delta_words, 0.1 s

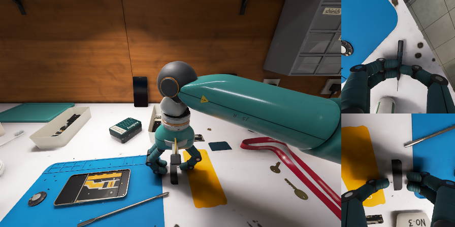R 7 294 227, -2 100 1, -100 -2 -4, 31, tips 0 -25 129, 12 23 131, -12 23 131. L -376 291 95, 1 100 2, -64 2 -77, 2, tips 0 11 130, 12 -8 131, -12 -8 131. Base. Head -1 29. Camera 1048, 0 48 88, 100 0 0

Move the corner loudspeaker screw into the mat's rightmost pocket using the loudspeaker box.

R away 2 open 1t500500500i500500500m500500500 L close 2t500496497i500505497m500503499 B500500500 E500499
